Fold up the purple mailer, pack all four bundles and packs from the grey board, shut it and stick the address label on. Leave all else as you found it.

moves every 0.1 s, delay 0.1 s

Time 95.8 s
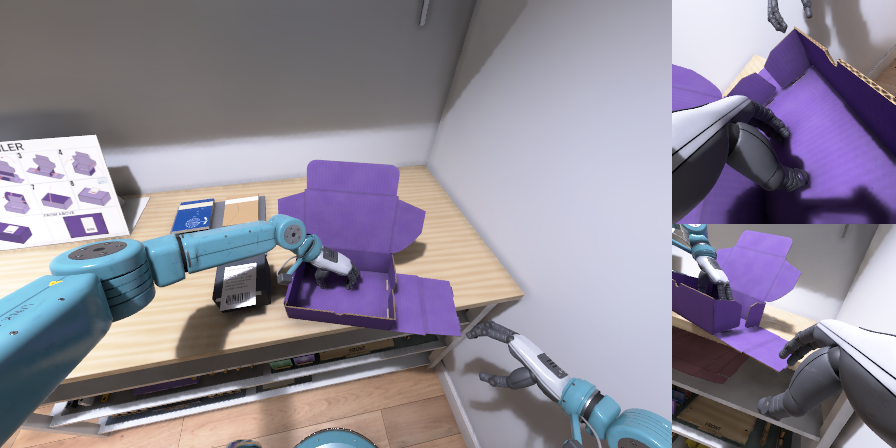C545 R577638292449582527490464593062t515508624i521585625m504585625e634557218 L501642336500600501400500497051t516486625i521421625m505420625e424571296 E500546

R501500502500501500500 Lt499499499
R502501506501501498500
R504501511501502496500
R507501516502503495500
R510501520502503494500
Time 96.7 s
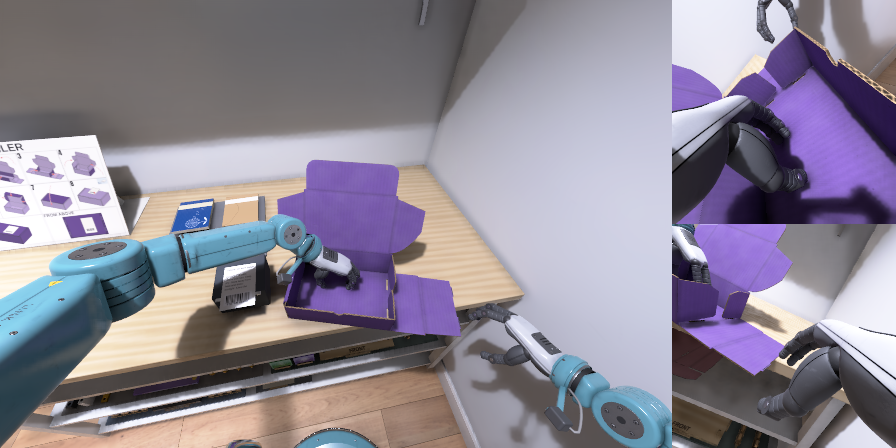C545 R584639305462587532493462592062t515508624i521585625m504585625e624573208 L501642336501600501400501497049t515485624i521421625m505421626e424571295 E500546

R519499514498504495500e464541483
R518499508497503497500e459541486
R515499501497502499500e456538491
R510501496497500502500e454536495
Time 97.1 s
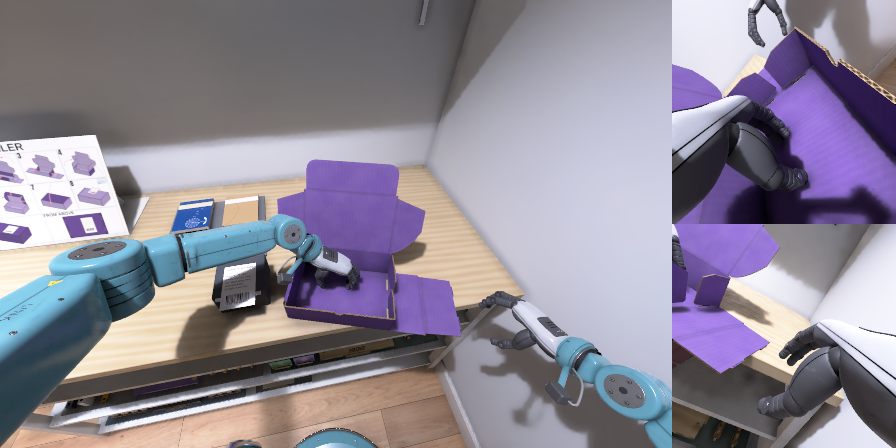C545 R592638310469590531495466594062t515508624i521585625m504585625e608590202 L501642336500600501400500497049t515486625i521421625m504421626e424571296 E500546

R504502491498498503500e452534500 Lt500500499
R499503487499497505500e451530503
R493503485500496507500e452525506
R488503484501494508500e455521509
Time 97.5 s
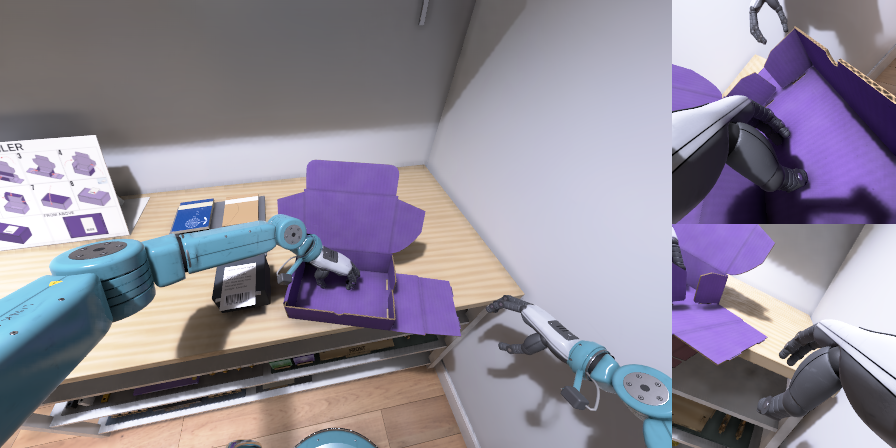C545 R593639306463588529495467594062t515508624i521585625m504585625e587602203 L501642336500600501400500497049t515485624i521421625m504421625e424571295 E500546

R485503483502494507500e458517510 Lm501499500
R483503484502494507500e462513509
R483502485502494507500e468509509 Lt500500501
R484501488503495506500e474506508
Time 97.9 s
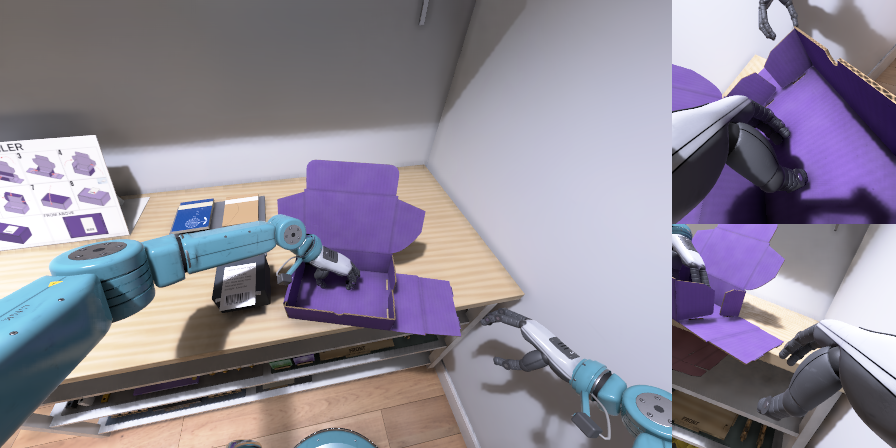C545 R586640298451583528490463593062t515508624i521585625m504585625e571608207 L501642336501600501400501497050t515485624i521421625m504421625e424571295 E500546

R487500491503496504500e481503506
R491500495502497503500e488502504
R496501498e495501503
Lm499500500
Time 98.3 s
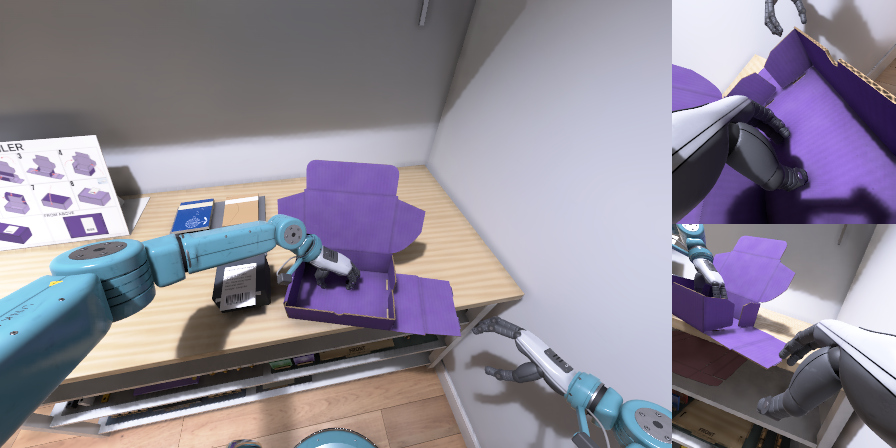C545 R581640295445579528488459590062t515508624i521585625m504585625e565609209 L501642336500600501400500497049t515485625i521421625m505420625e424571296 E500546

R500500500
Lt500501499
hold
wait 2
R500500499 Lm501500500
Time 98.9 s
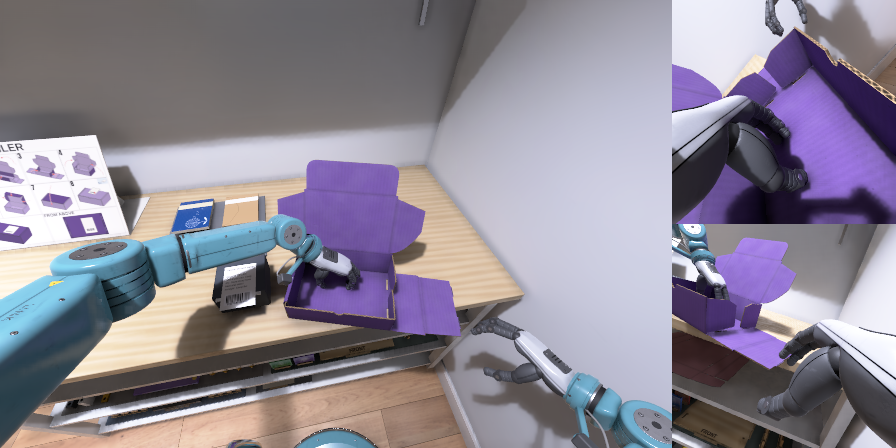C545 R581640295445579528488459591062t515508624i521585625m504585625e565609209 L501642336501600501400501497050t515486624i521421625m504420625e424571295 E500546

Lt500500501
hold
Lm500501500
hold
R500504501t500498500i500502500m500502500
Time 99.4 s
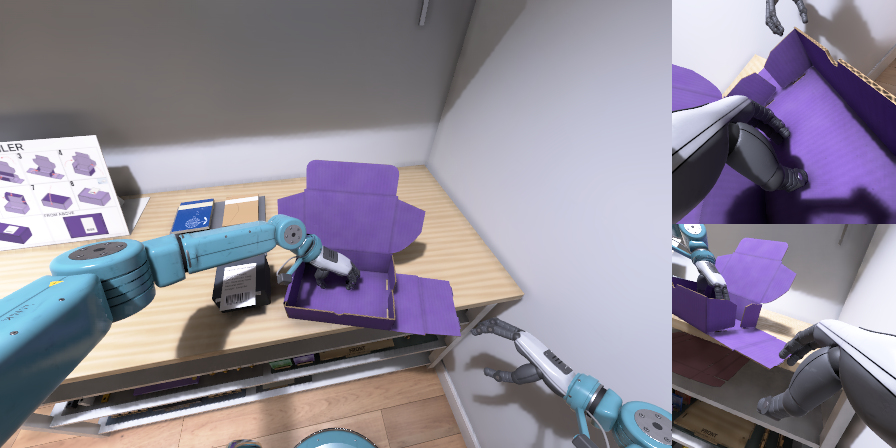C545 R581640295445579528488459591062t515508624i521585625m504585625e565609209 L501642336500600501400500497050t515486625i521421625m504421625e424571296 E500546

R502523501502500502500e511499498 L500502500
R502541502503499505500m500502500e522498498 L500503500m500499500
R493540502502499504500e519497497 L500504500
R483527504502500502500e509497495 L500505500
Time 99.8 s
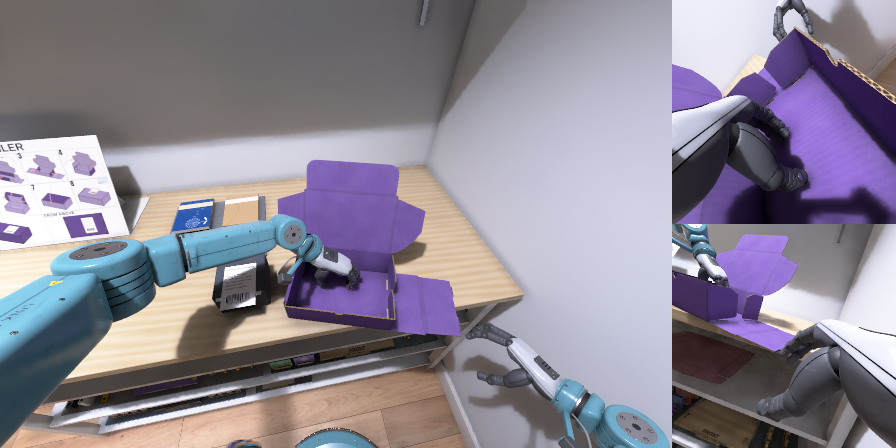C545 R580653296441575530489456589065t515507624i521587625m504587625e571609208 L501642336500600501400500497050t515486625i521421625m504421625e424571296 E500546

R480506504e505496490 Lt500499499
R485488505501498499500e510494487
R492475505502494498500e523491488
R497469505504489496500e535489492 Lt500498500
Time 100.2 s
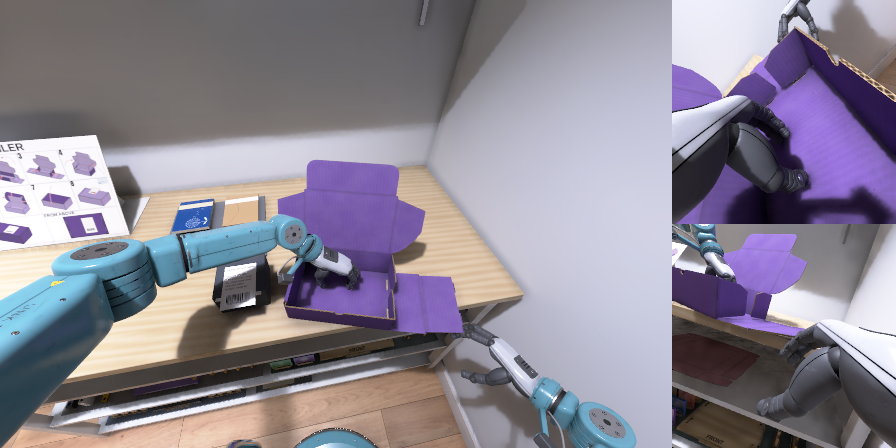C545 R574650298440575529485454588065t515507624i521587625m504587625e577606204 L501642336501600501400501497051t515487624i521421625m504421625e424571296 E500546

R498468505505485495500e535491501 L499505500
R497470506505483494500
R496472507505483494500 Lt500497500m499500500
R494474508505483493500i500501500
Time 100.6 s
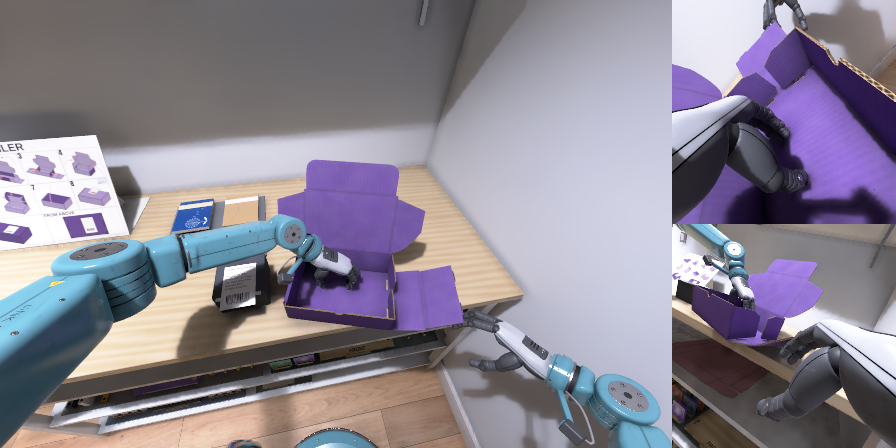C545 R572637299441578521462451578065t515507624i521587625m504587625e590603206 L501642336501600501400501497051t515487624i521421625m504421625e424571296 E500546

R492475508504483493500
R490477509504483492500 Lt500497501
R488478509504482492500
R487479510504482493500
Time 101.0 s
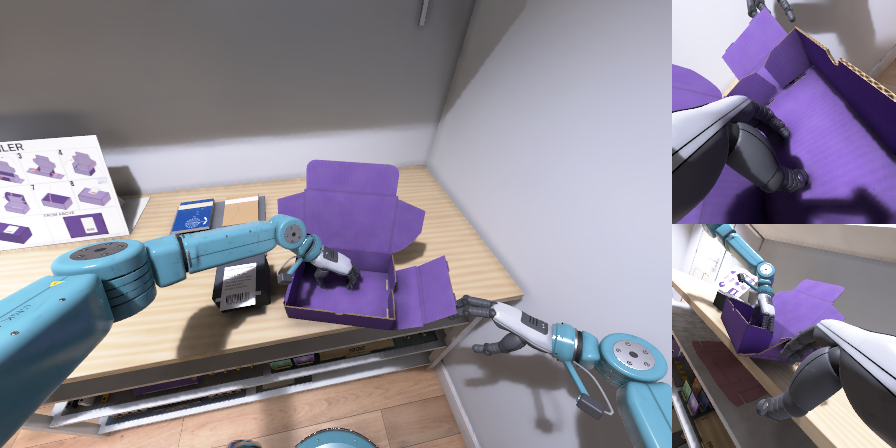C545 R568627302447584512438452562066t515506624i521587626m504587625e599601215 L501642336500600501400500497050t515486625i521421625m503421625e424571296 E500546

R485480510505483493500 Lt499497500m501500500
R482480511505484492500
R476480511505484491500
R473481511505486491500
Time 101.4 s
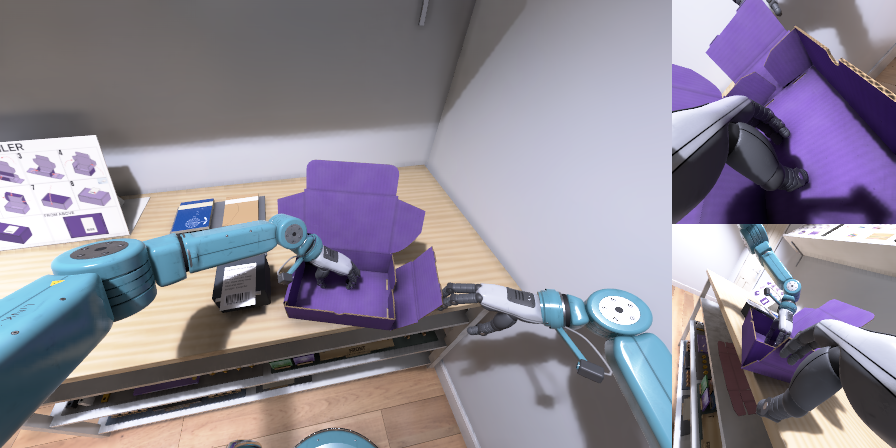C545 R561619306455589505420457541066t515506624i521587625m504587625e605599228 L501642336500600501400500497050t516486625i521421625m504421625e424571296 E500546

R482488507503491494500 Lt499497500
R493495504
R499499501
Rm500501500
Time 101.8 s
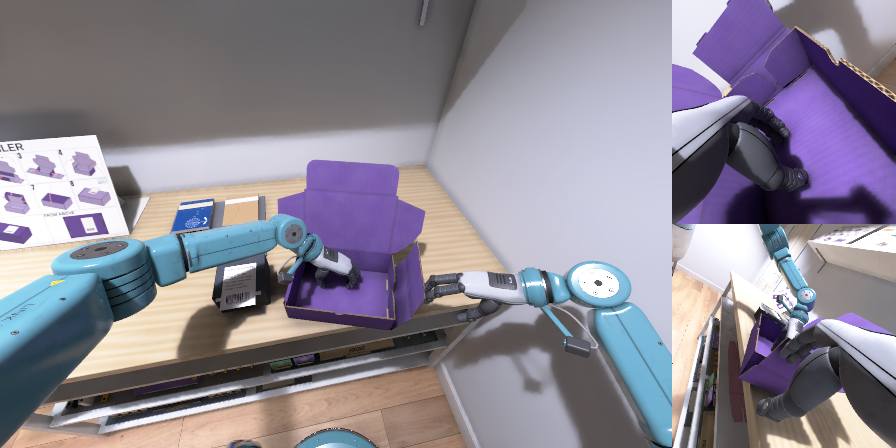C545 R556616308460592504414461534066t515506624i521588625m504587625e606598233 L501642336500600501400500497050t516486625i521421625m504421625e424571296 E500546

hold
Rm501502500
Lt498497499
R499501502
hold
Rm500501500 Li501500501
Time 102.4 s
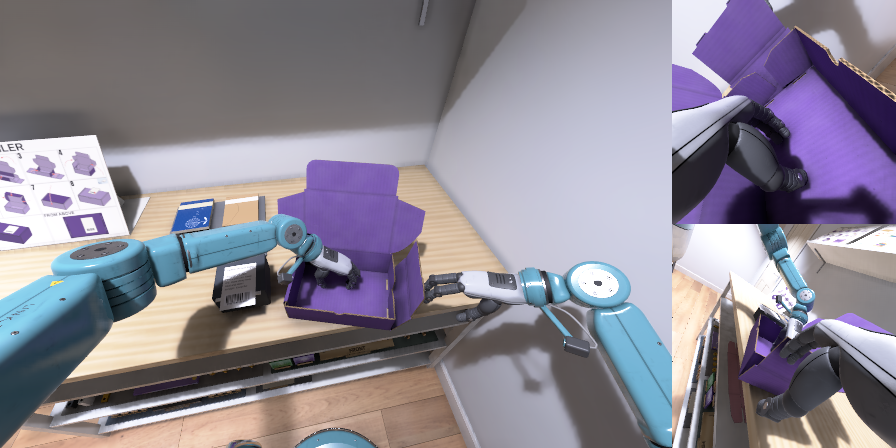C545 R556616308459591505415460534066t515506624i521588625m505588625e606598233 L501642336500600501400500497050t515485624i521421625m504421625e424571296 E500546

Lt499497500
Rm499501500
L499505499500500498500
L498504499500500495500
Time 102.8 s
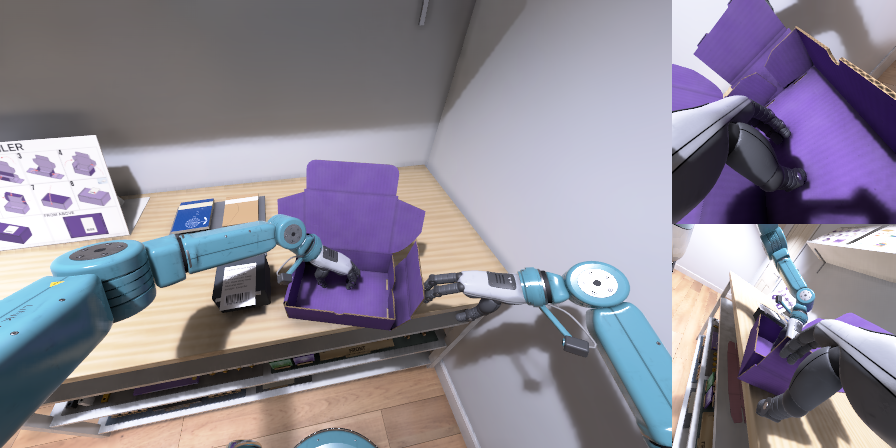C545 R556616308459591505415460534066t515506624i521588625m504588625e606598233 L501642336502600501400502497048t514484624i522421626m504421625e424572295 E500546

L498504500500497493500t500499501
L498505501500492494500t501500501i499500499
L498506502500487497500
L498507503500484499500
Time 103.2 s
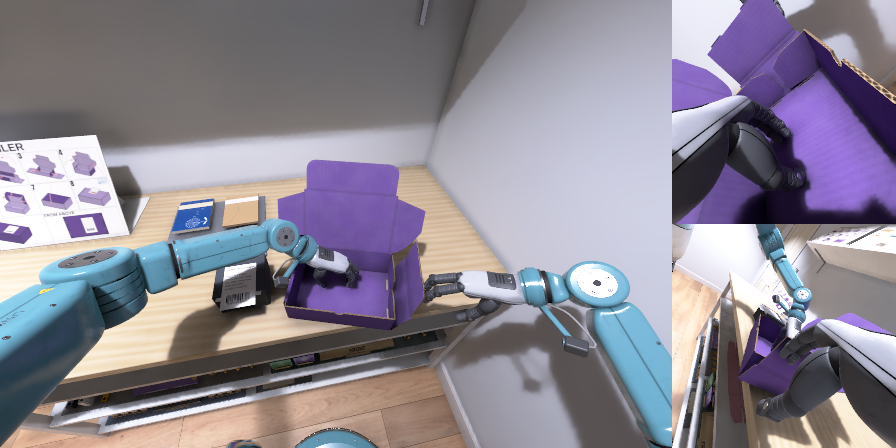C545 R556616308460591505415460534066t515506624i521588625m504588625e606598233 L501641337508600502401508486048t514484624i521421625m504421625e420573294 E500546

R492498503501496498500 L498507503500484500500t501501500
R478494507503490494500 L499507503500485500500
R468494510504488493500 L500508502499488502500t502502500e501497502
R465498511503491496500 L500509501498494505500
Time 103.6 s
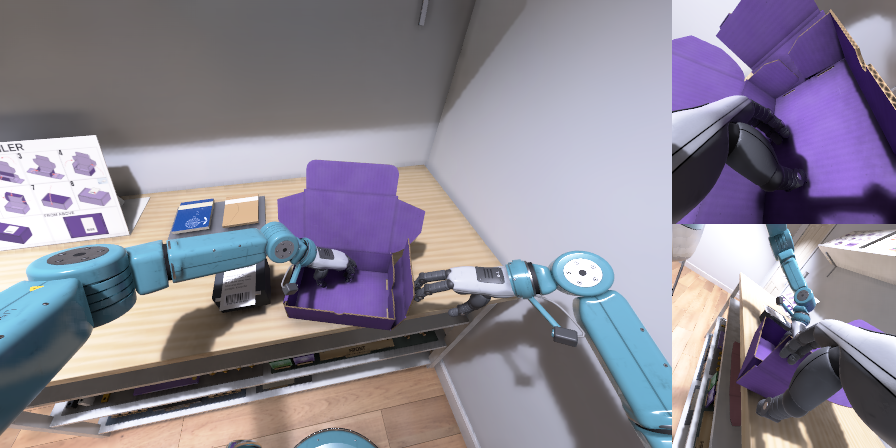C545 R548614311465594504409465523066t515506624i521588625m504588625e605598241 L501642339505600503406506466049t514485624i521421625m504421625e419570294 E500546

R467505509502495498500 L500509500497498505500t502501501
R468511507501497500500
R471517505501499499500 L499508498t503501501
R475523504500500497500m500499500 L498508498500500500500
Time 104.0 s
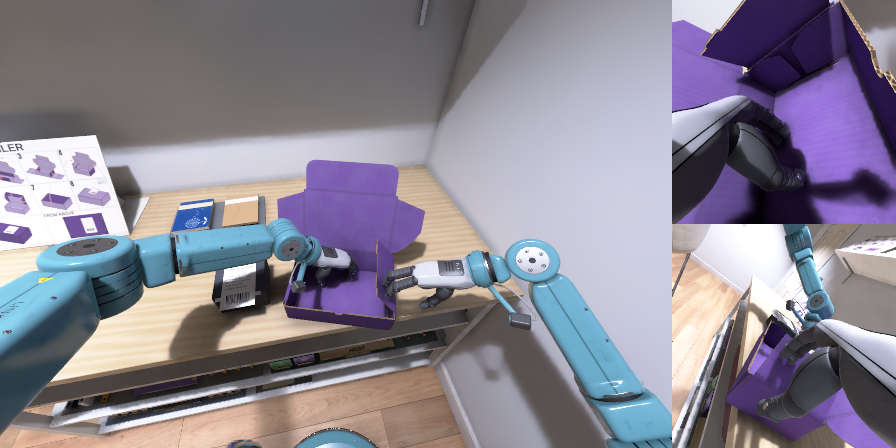C545 R535618314467594504407467517065t515506624i521585625m504588625e598601248 L501642339500600500407500464049t514485624i521421625m504421625e421569296 E500546

R482528503499500494500
R489532502499500491500i500502500
R494529501499500490500t500502500i500499500m500499500 Lt503502500
R497520501499500491500t500510500i500493500m500496500
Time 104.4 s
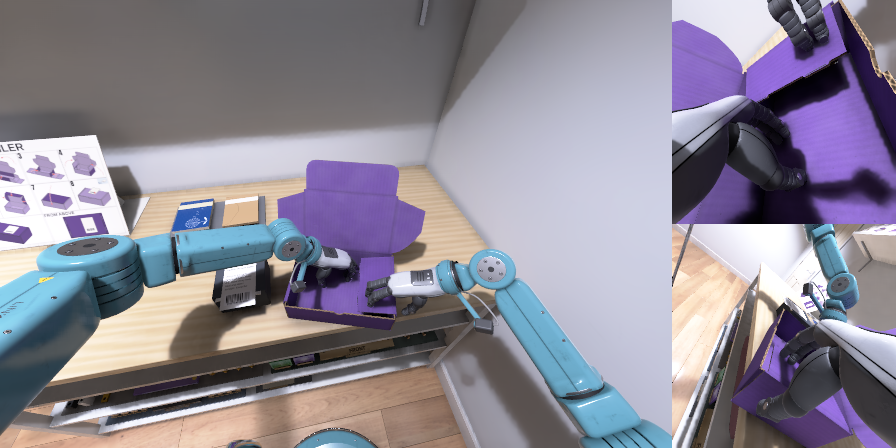C545 R530630314477597503404477517066t515507624i521587625m504587625e594603249 L501642339500600501407500465049t514485624i521421625m504421625e421569296 E500546

R499513501499500493500t500507500i500495500m500497500e494502503 Lt504502500
R499510501499500493500t500506500i500496500m500496500
R499510501499500493500t500505500i500496500m500496500
R500509501499500494500i500495500m500496500 Lt504502501i500500501
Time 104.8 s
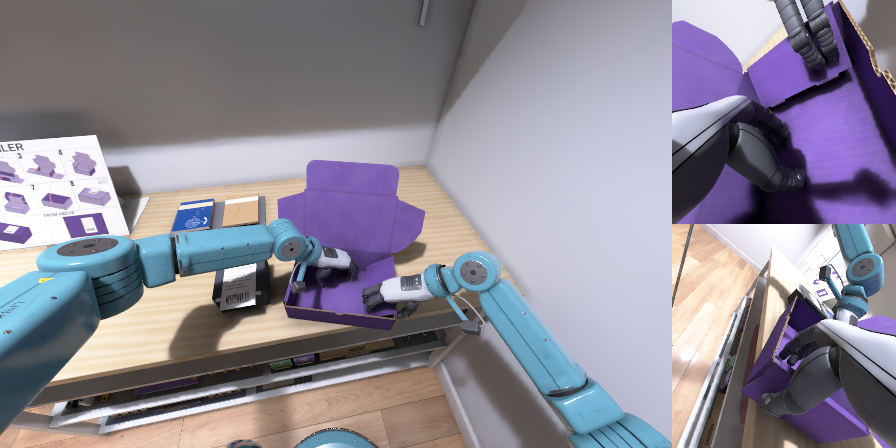C545 R530635314487599501402487517052t515515624i521582625m504583625e592603251 L501642339500600501406500465049t514485624i521421625m504421625e421569296 E500546

R500508501499500495500t500504499i500495499m500496500 Lm499500501
R500507501499500496500t500504499i500495499m500495500
R499506501500500496500t500504499i500496500
R500506500500500496500t500503500i500496500m500496500 Lt504502500
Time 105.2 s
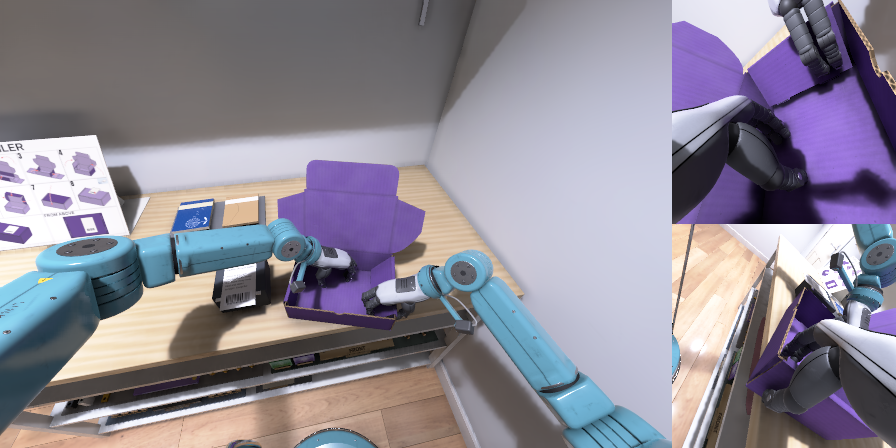C545 R530638314493600501402493517042t515520624i521577625m504578625e591603252 L501642339500600501406501465049t515485625i521421626m504421626e421569296 E500546

R501505500500500497500t500503500m500497500 Li501499500m500500499
R501504501499500497500t500503500i500497500m500497500
R501504501t500503500i500497500m500497500
R502503501500500498500t500503500i500497500m500497500 L499508498
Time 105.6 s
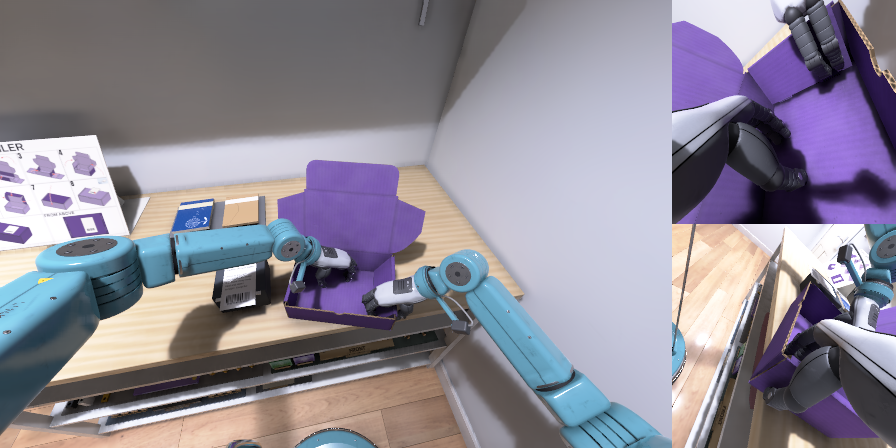C545 R530639314497600500402497517037t516523624i521574625m504575625e591603253 L501642339500600501407501464049t515485624i522421626m504421625e421569296 E500546

R503502502500499498500t500505499i500496500m500497500 Li500499500
R503501502t500506499i500495500m500497500
R503501502500499499500t500506499i500494499m500496500 Lt504502501
R503500502t500506499i500494499m500495499
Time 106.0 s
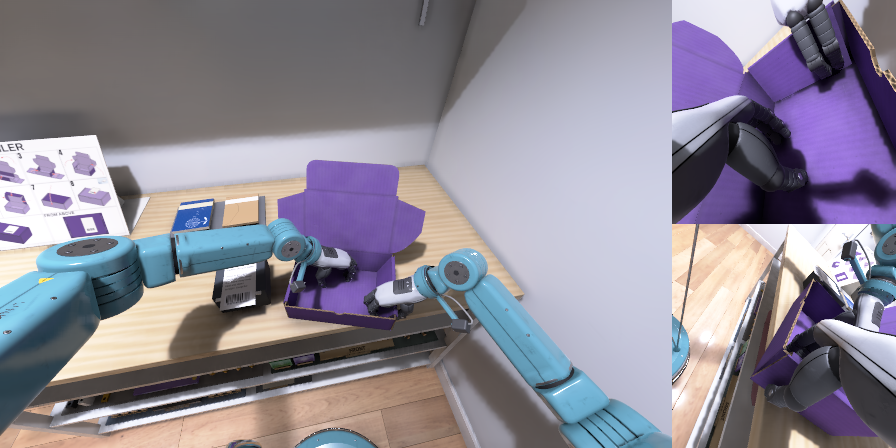C545 R531640315499600500401499516029t516527623i521570625m504572625e591603254 L501642339500600501407501464049t515486624i522421626m504421625e421569296 E500546

R503499502t500507499i500493499m500495499 Li500498500
Rt500507499i499493499m500495499
R502499501t500508498i499493498m500495499
R502499500t500509498i500493499m500495500 Li499498500
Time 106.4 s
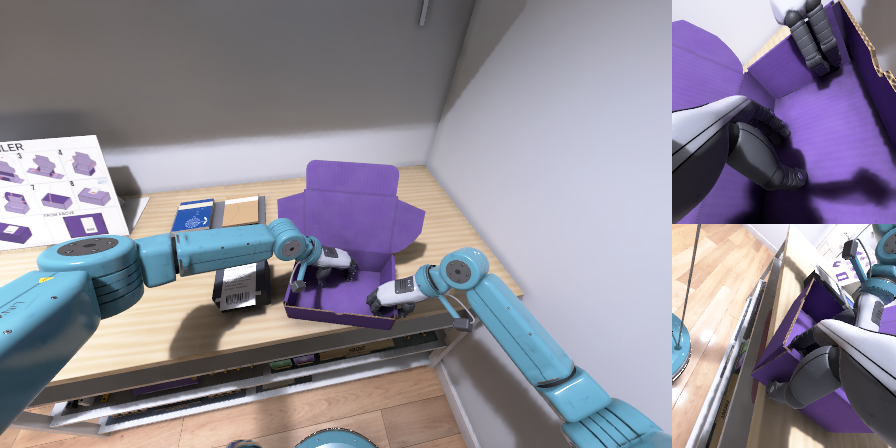C545 R532639315500600500401500516020t516531623i521566624m504567624e591603254 L501642339500600501406500465049t515485625i522421625m504421625e421569296 E500546

Rt500510497i500493498m500495499 Lt503502500
Rt500511497i500491498m500495499
Rt500512496i499490497m500493498
Rt500513496i499489497
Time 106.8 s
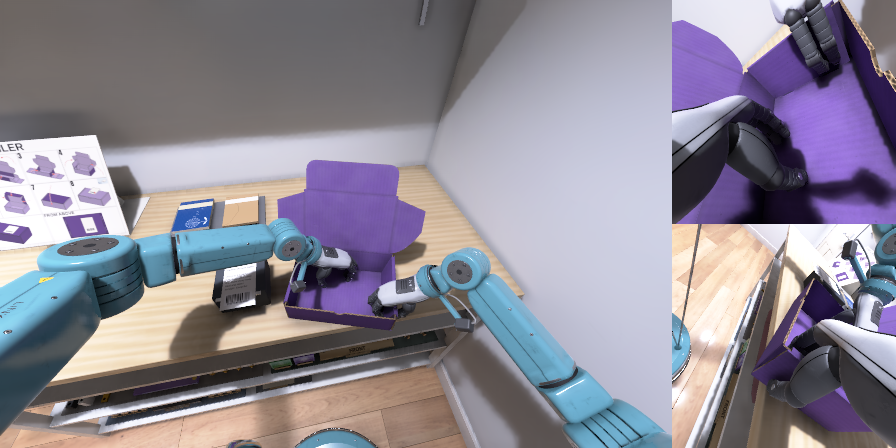C545 R533639315500600500401500516017t516533623i521564624m504565625e592603254 L501642339500600501406500465050t515486624i521421625m504421625e421569296 E500546

Rt500514496 Li500498500
Rt500515495i500490497m501494498
R500499501t500516495i500489497m501494498
Rt501517494i500489497m500494498
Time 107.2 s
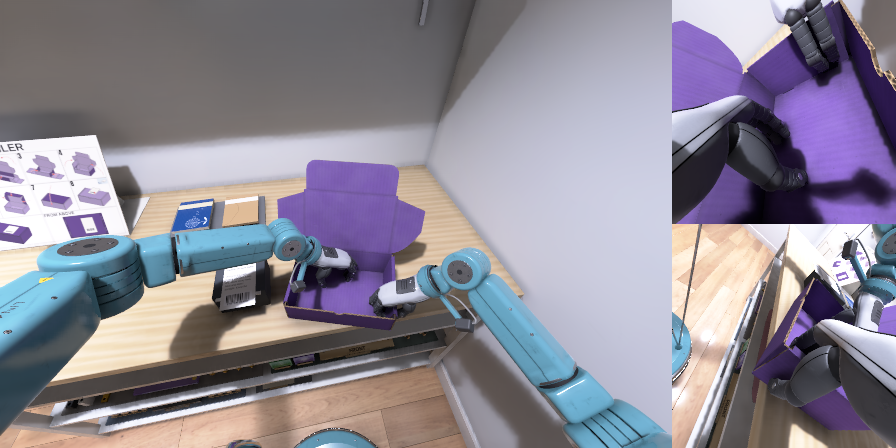C545 R533639315500600500401500516011t516535623i521561624m505562624e592603254 L501642339500600501406500465050t515486624i521421625m504421625e421569296 E500546

Rt501518493i500489496m500494498
Rt501519492i500489496m500494498
R498499501500500500500t500519492i499490496 Lt504502500
Rt500519492i499490497m500496499
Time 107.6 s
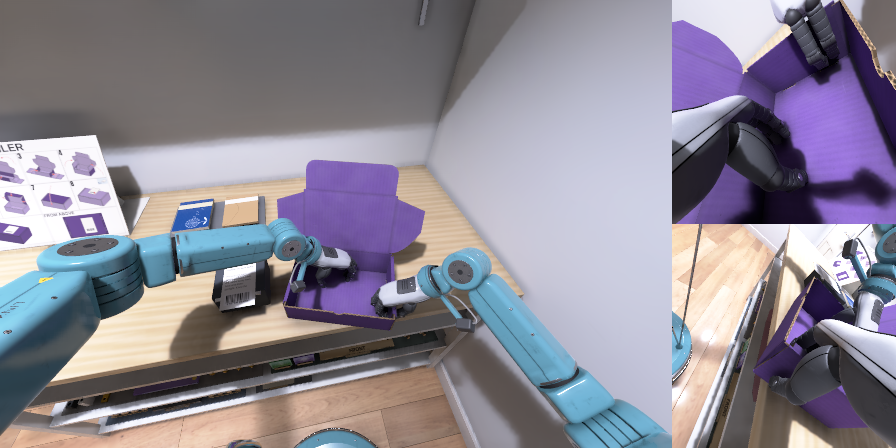C545 R533640315500600500401500516005t516538622i521557623m504558623e592602254 L501642339500600501406500465050t515486624i521421625m504421625e421569296 E500546

R498501501m500495499
R498503501t500517493i500492497m500496499 Lt504501500
R499505501t500515495i500493498m500497500
R499508501t500513495i500495498m500498499 Li501498500
R499510501t499512496m500499500
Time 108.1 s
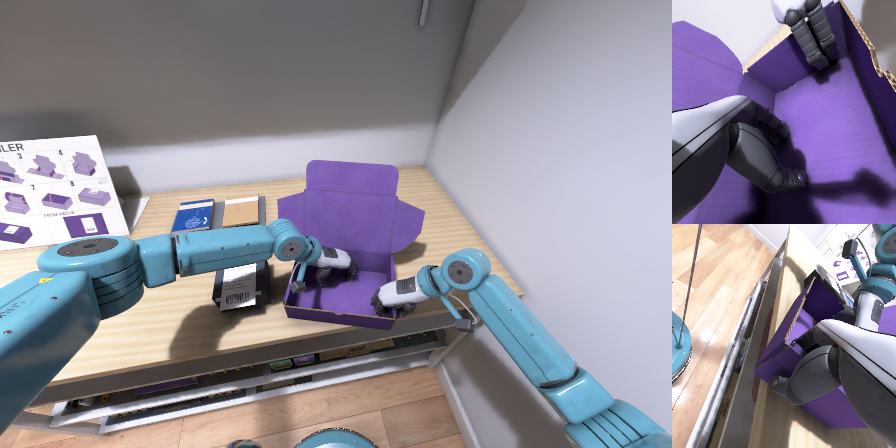C545 R533640315500600500401500516005t516537622i521556624m504557624e592603254 L501642339500600501406500465050t515486624i521421625m504421625e421569296 E500546

R499511501i500496498
Rt499511497i500496499 Lt503501501i501498501
R499507500i500497499 Lt503500501
hold
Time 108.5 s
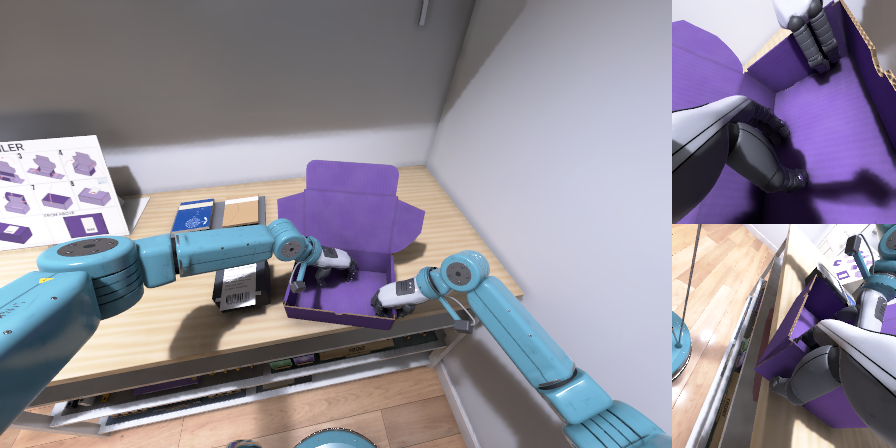C545 R533641315500600500401500516005t515537623i521556623m504558624e592603254 L501642339500600501407500464050t516486624i521421625m504421625e421569296 E500546

R499505500
Lt502500500i500498500
Rt501511496
Rt501509497i500498499
R500502501t500503499i500499500m500499500
R500500502500500500500t500499500i500501500m500501500
R501498507505500499500t500499500i500501500
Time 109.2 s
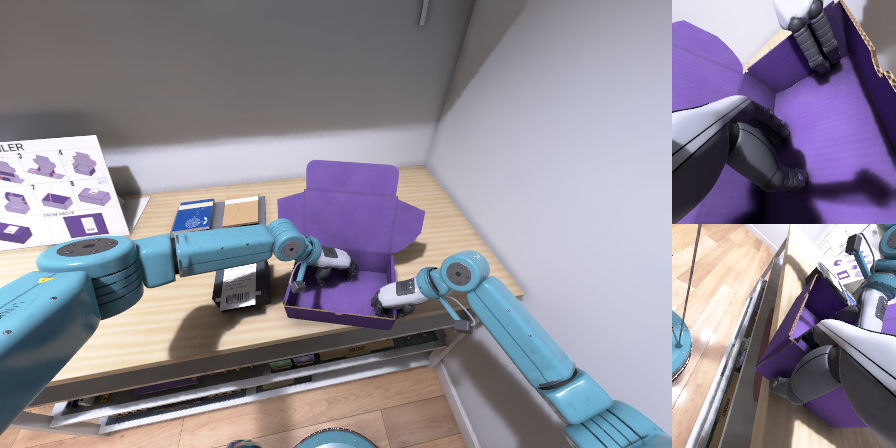C545 R533641315500600500401500516007t515536623i521557624m504558624e592603254 L501642339500600501407500464050t516486624i521421625m504421625e421569296 E500546

R502495514511500498500t500499500i500501500m500502500 Lt502500501
R503494517515500498500
R503494519516500498500 Lt501500501
R503496519517500498500 Li500499500
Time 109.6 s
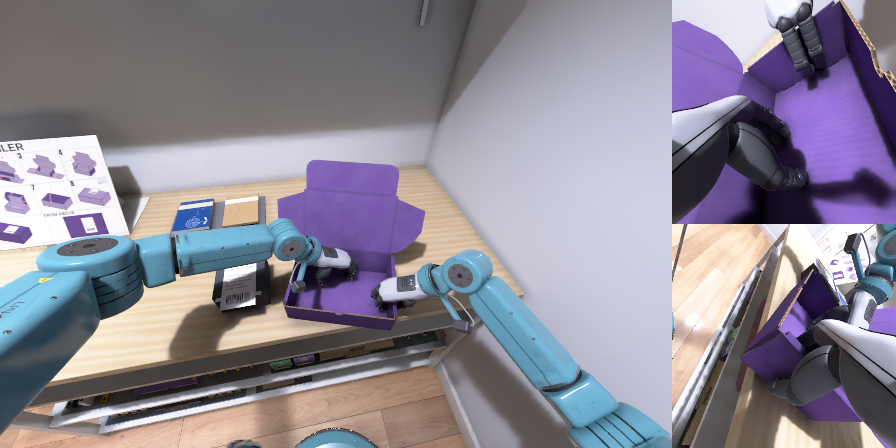C545 R534639323503598520401499516010t515535623i522559624m504560624e593602252 L501642339500600501407500464050t516486625i521420625m504421625e421569296 E500546

R502497518517500498500 Lt501500500
R502498517517500498500
R502498517517500498500
R502498518517500498500
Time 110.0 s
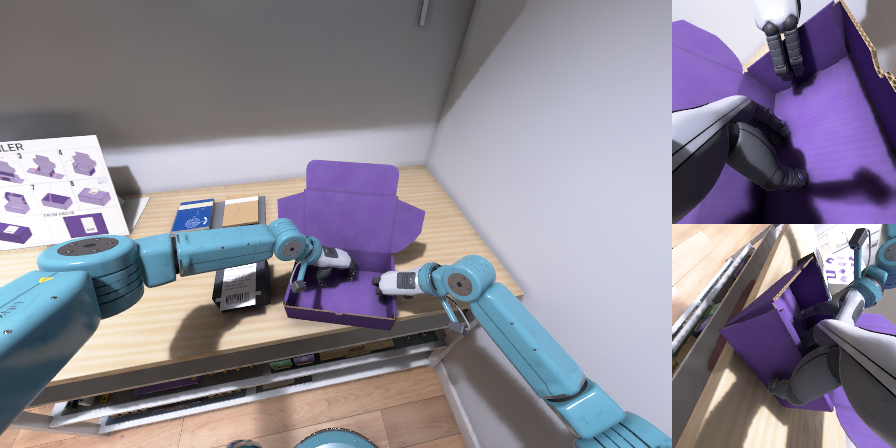C545 R535637331505590543401498515010t515535623i522559624m504560624e594603249 L501642339500600501407500464050t515486625i521420625m504421625e421569296 E500546

R502499517516500498500e496504491 Lt501499500
R502500511510500498500
R501500504504500499500
Li500500501
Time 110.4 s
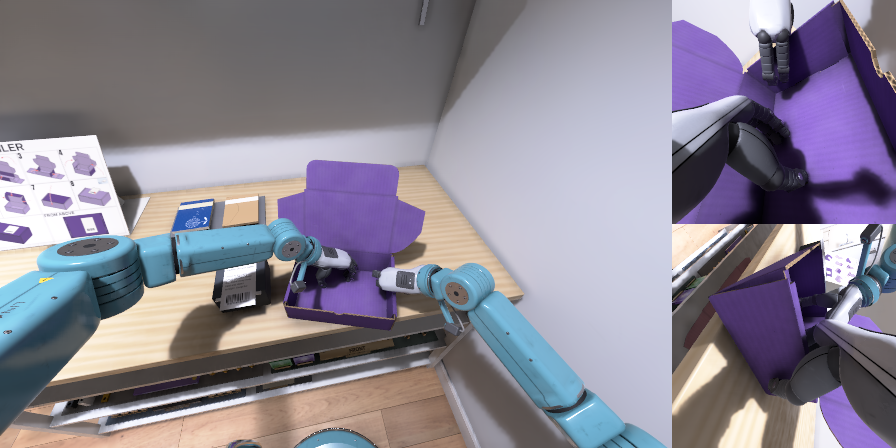C545 R536637336507582557401498515010t515535623i522559624m504560624e593604247 L501642339500600501407500464050t515486624i521420625m504421625e421569296 E500546

Rt500498501i499505501m500500501
R500501501t500501501m500497501
Ri500504501
R499501501t500503501i500502501m500500501
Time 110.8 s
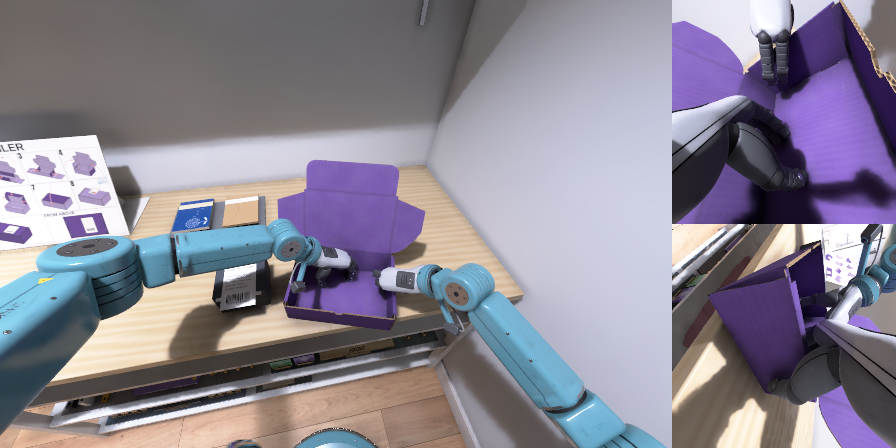C545 R536637336507582557401498515011t515535624i521564625m504559626e593604247 L501642339501600501407501464050t515486625i521421626m504421625e421569296 E500546

Rt500504501i500502501m500501500 Li501499500
Rt500501500i500501500m500498499 Lt501498500
Rt500504498i500497499m500497499
Rt500505497i500496499m500496499
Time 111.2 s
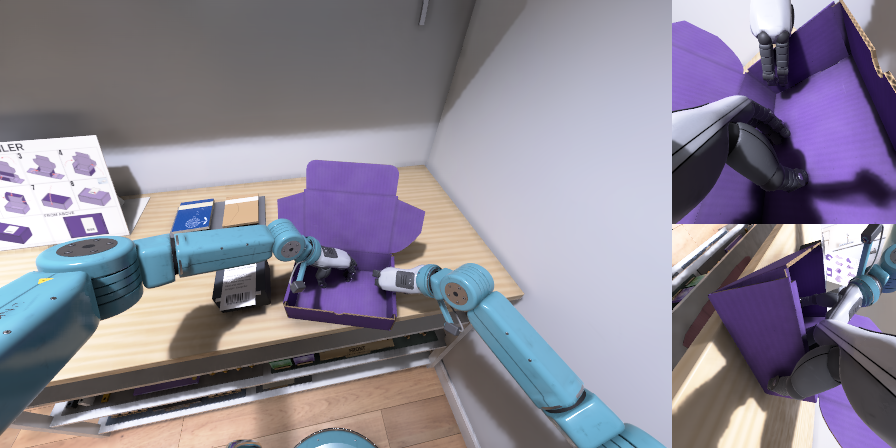C545 R536637336507582557401498515011t515536625i521564625m504559625e592604247 L501642339500600501407501464050t515486624i521421626m504421625e421569296 E500546

Rt501506498i500496499m500496499 Li500500499
hold
R500501500 Lt500498500
R499504500i500499500
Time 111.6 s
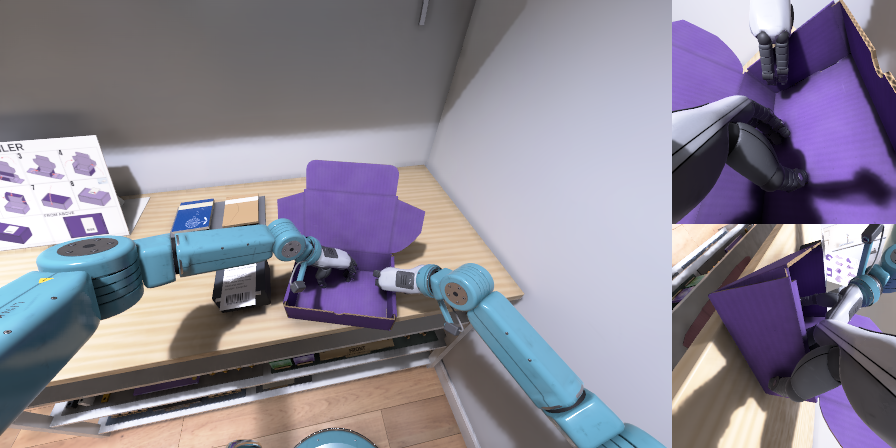C545 R536637336507582557401498515008t515537624i521561624m504558626e592604247 L501642339500600500407500464050t515486624i521420625m504421625e421569296 E500546

R499508500
R499511500 Lm500500501
R499512500
R499509500 Li500501501
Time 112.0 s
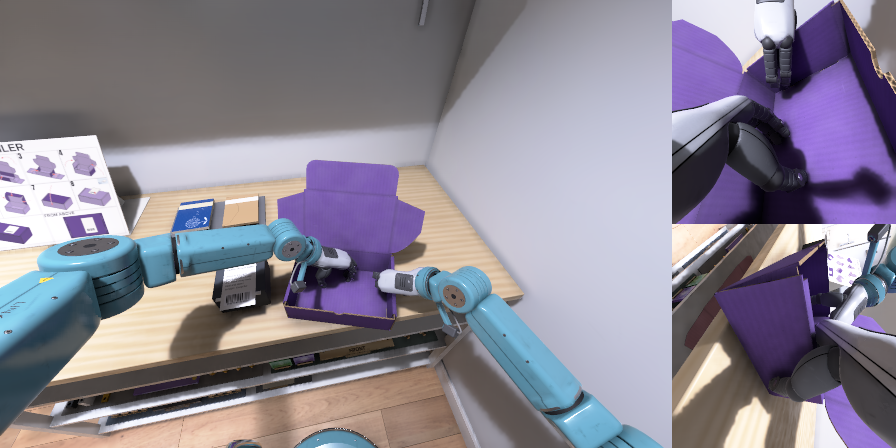C545 R536640336507582557401498515007t514537624i521560624m504558625e592604247 L501642339500600501407500464050t515486624i521420625m504421625e421569296 E500546

Lm501499501
hold
Lt501497500
hold
Lm500499500
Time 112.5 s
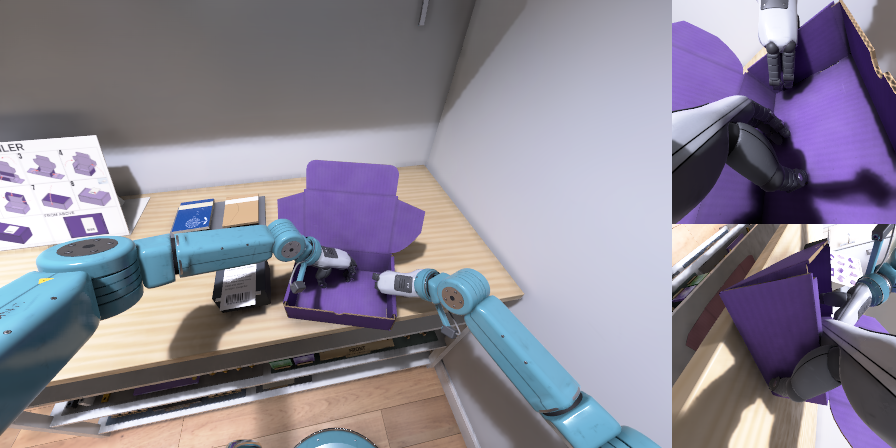C545 R536640336507582557401498515007t514536624i521560624m504558625e592605247 L501642339500600501407501464050t515486624i521421626m504421625e421569296 E500546

hold
R499505501501500500500
R499507502502500500500
R499509502503500500500
R499510502503500499500 Lt501497500
R499510502502500499500
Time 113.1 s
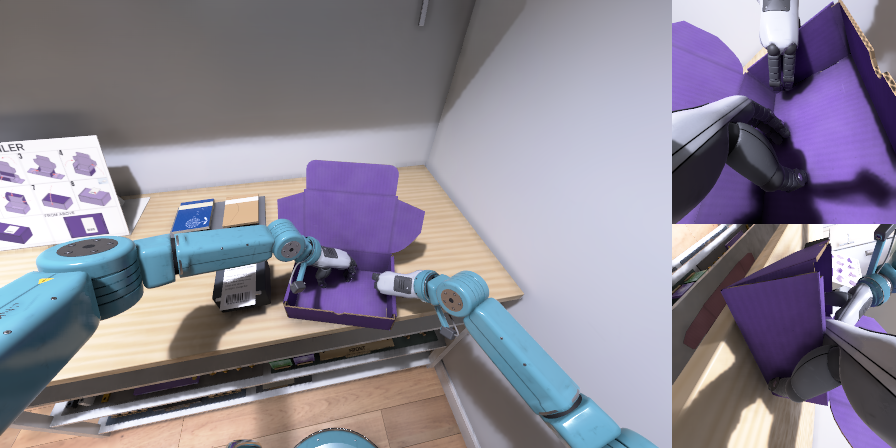C545 R535641337507580560401497515008t515535624i521560624m504557625e592605246 L501642339500600501407501464050t515486624i521421626m504421625e421569296 E500546

R500510501
Lt501497500i500501499
hold
Lm499500500
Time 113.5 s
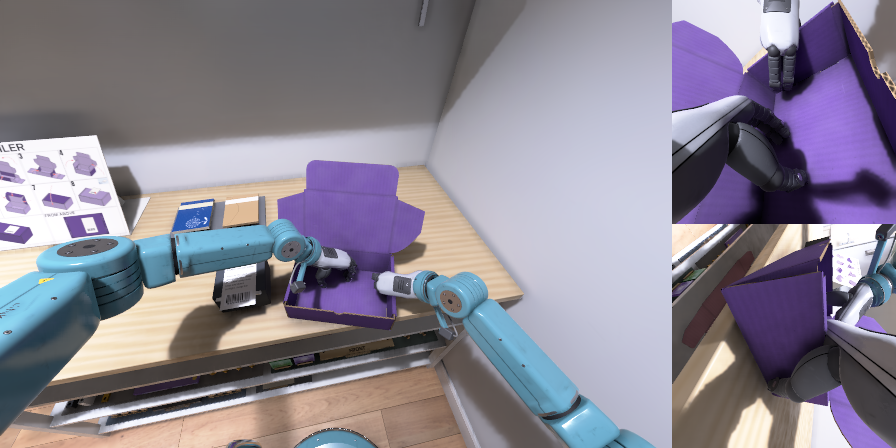C545 R535641337507580560401498516008t515535624i521560624m504556625e591605246 L501642339500600501407500464050t515486624i521421625m504420625e421569296 E500546

Lt502497500
Li500499501
L499505499t502499500i500497501m500498500
L498487499499502500500t502506500i500491500m500491500
L498466500499504501500t502511500i500487500m500488500
